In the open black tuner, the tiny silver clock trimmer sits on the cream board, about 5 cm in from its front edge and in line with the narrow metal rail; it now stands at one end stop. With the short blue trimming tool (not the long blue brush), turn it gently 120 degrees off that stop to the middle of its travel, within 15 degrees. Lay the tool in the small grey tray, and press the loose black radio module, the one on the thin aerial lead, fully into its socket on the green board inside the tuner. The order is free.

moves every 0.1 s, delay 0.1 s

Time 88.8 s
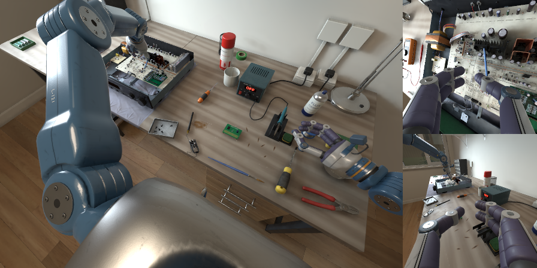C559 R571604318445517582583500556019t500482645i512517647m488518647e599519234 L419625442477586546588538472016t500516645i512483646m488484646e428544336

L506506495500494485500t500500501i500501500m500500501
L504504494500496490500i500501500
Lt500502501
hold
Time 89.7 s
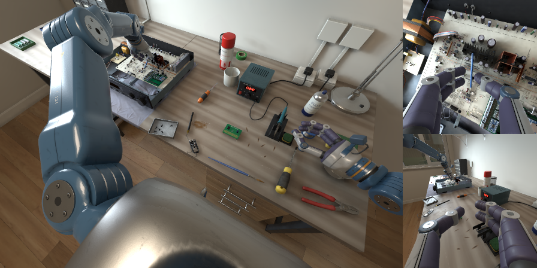C559 R571604318445517582583500556019t500482645i512517647m488518647e599519234 L423628443492589545596520479016t500517646i512484646m488484647e427547337

L497510494
L497510494
L497509494
L497507494
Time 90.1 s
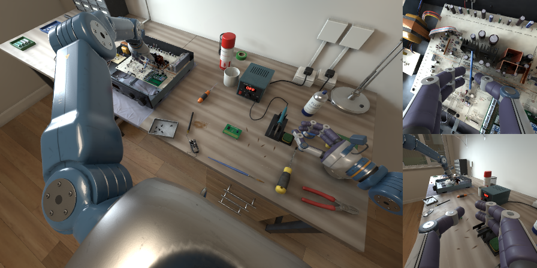C559 R571604318445517582583500556019t500482645i512517647m488518647e599519234 L423633443492589545596520479016t500517646i512484646m488484647e428549338

L497504494
L497502494
L497502494
hold
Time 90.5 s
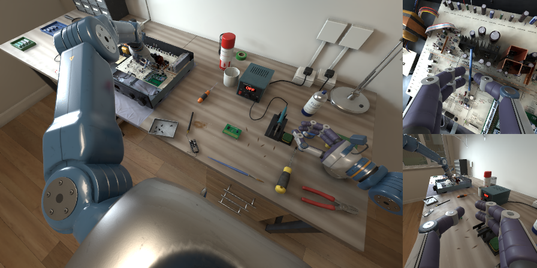C559 R571604318445517582583500556019t500482645i512517647m488518647e599519235 L423635443492589545596519479014t500515645i512484646m488485646e428551339

Lt500503500
Lt500503501m500498500
Lt500504501
Lt500504502
hold
Lt500505502m500498501
Lt500499502i500504501m500503501
Lt500498501i500504500m500504500
Lt500497501i500505500m500505500
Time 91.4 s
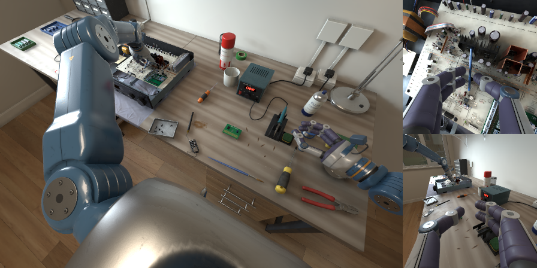C559 R571604318445517582583500556019t500482645i512517647m488518647e599519235 L423635443492589545596519479011t500514645i512486647m488485647e428551339

Lt500496501i500506500m500506500
Lt500497501i500505500m500505500
Lt500496501i500505500m500505500
Lt500501500i500501500m500506500
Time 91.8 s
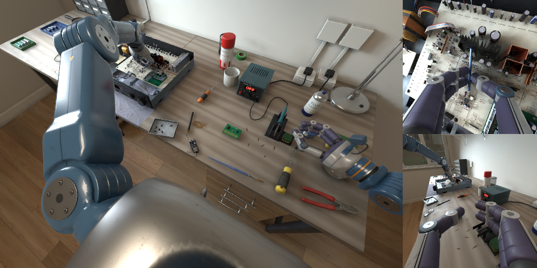C559 R571604318445517582583500556019t500482645i512517647m488518647e599519235 L422635443492589545596520479002t500509646i512491647m488490647e428551339

Lt500497499i500503499m500503499
Lt500494497i500506497m500505497
Lt500492496m500505497
Li500506498m500506498
Lt500493497m500506498
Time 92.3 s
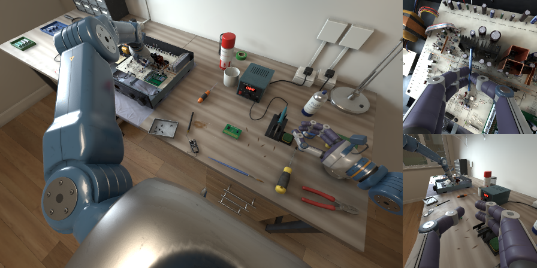C559 R571604318445517582583500556019t500482645i512517647m488518647e599519235 L422635443492589545596520479000t500509645i512492647m488491647e429551339

Li500506498
hold
hold
L497497493t500492497i500507497m500507497
L497494493i500508497
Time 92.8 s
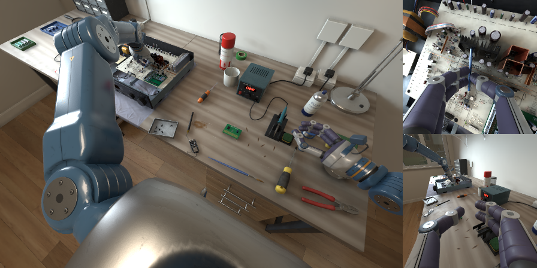C559 R571604318445517582583500556019t500482645i512517647m488518647e599519235 L422635443492589545596520479000t500509645i512492647m488491647e429551339

L497491493t500491496
L497489492t500492497i500506497m500506498
L497487491t500494498i500505498m500505499
L497487491m500505498
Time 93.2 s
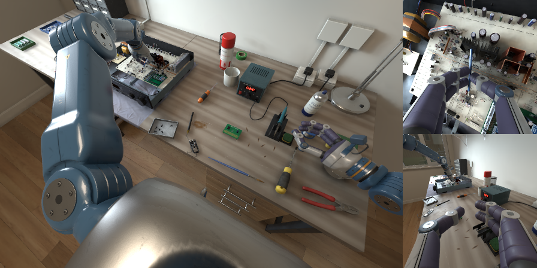C559 R571604318445517582583500556019t500482645i512517647m488518647e599519234 L422632443492589545596520479000t500509645i512493647m488491647e428549338

L497489491t500494497
L497491491
L497494491
hold
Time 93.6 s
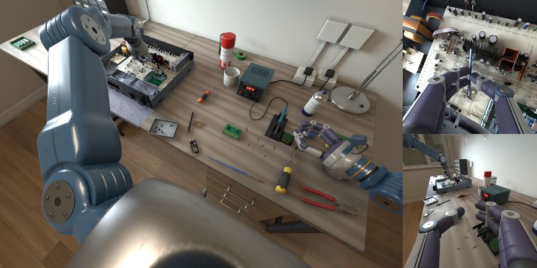C559 R571604318445517582583500556019t500482645i512517647m488518647e599519234 L422629441492589545596520479000t500509645i512493647m488491647e426546336

hold
L497498494
hold
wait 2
L503492488499501502500
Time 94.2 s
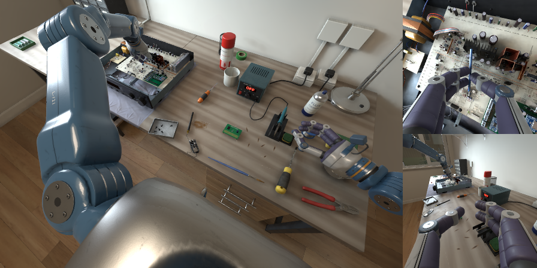C559 R571604318445517582583500556019t500482645i512517647m488518647e599519234 L422629441492589545596520479000t500509645i512493647m488491647e426546336

L509485480496502503500
L518479470493504505500
L525476462491506506500
L529480457491505506500
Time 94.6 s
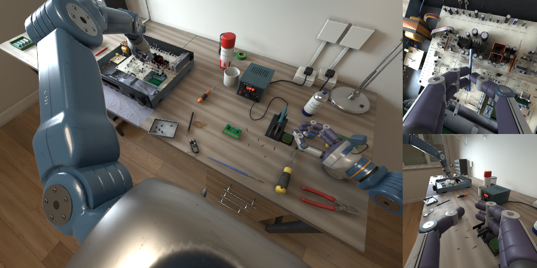C559 R571604318445517582583500556019t500482645i512517647m488518647e599519234 L429623434489591539593523472000t500509645i512493647m488491647e424536332

L531488456492504504500t500492497i500506498m500506498
L532494456493503502500t500491496i500507497
L532496455494501501500
L533496456495500499500m500507497
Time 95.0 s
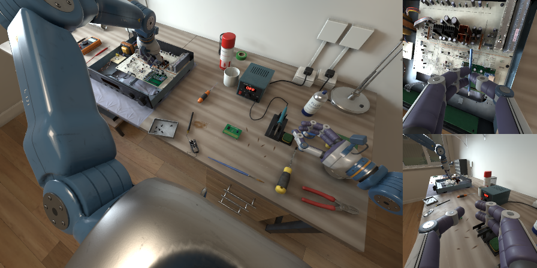C559 R571604318445517582583500556019t500482645i512517647m488518647e599519234 L441619420487594532590525465000t500508645i512493647m488491647e424527327

L533497456494500498500
L533500456492501496500
L532504456491501495500
L530513459490502495500
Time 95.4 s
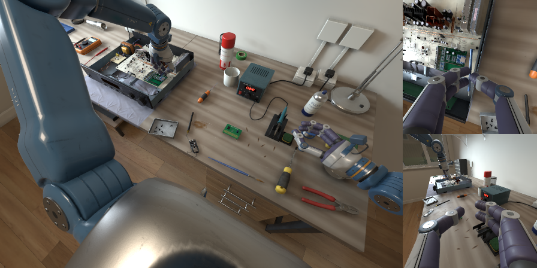C559 R571604318445517582583500556019t500482645i512517647m488518647e599519235 L458618400490597524590519461000t500508645i512493647m488491647e428518322

L527522462490502495500
L522534468492502496500
L517541473494502497500
L510540481
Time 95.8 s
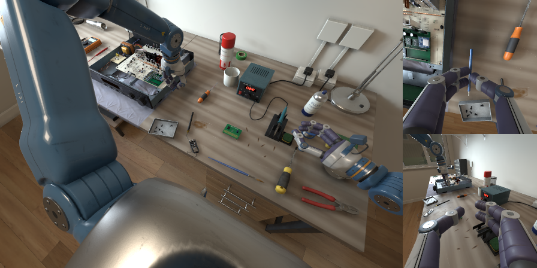C559 R571604318445517582583500556019t500482645i512517647m488518647e599519235 L469627388496599513590510457000t500508645i512493647m488491647e434517323

L504533488
L499524493
L497516495t500494497i500505498m500505498
L497510496
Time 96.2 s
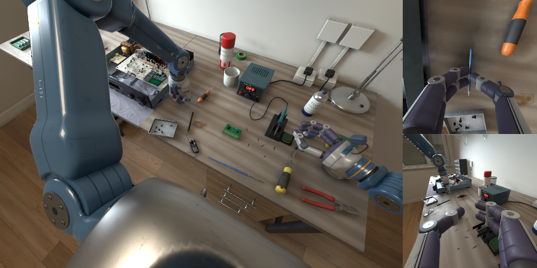C559 R571604318445517582583500556019t500482645i512517647m488518647e599519234 L472642382497599510589507456000t500508645i512493647m488491647e441523328

L497507497
L496506497
L496505497
L496503497
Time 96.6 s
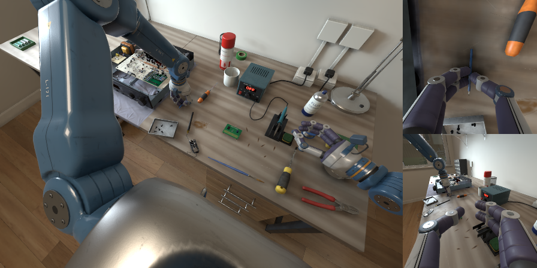C559 R571604318445517582583500556019t500482645i512517647m488518647e599519235 L472645382497599511589507456000t500509645i512493647m488491647e442524329

L496504498t500492497m500506498
Li500506498
Lt500491496i500507497m500507497
Lt500491497
Lm500507498
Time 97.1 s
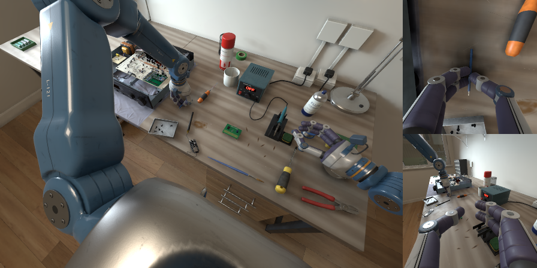C559 R571604318445517582583500556019t500482645i512517647m488518647e599519235 L472645383498599511589507456000t500508645i512493647m488491646e442525330

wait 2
L496502498
L496500498t500494497i500505498m500505498
Lt500498499i500502499m500502499
Lt500501500i500499500m500499500
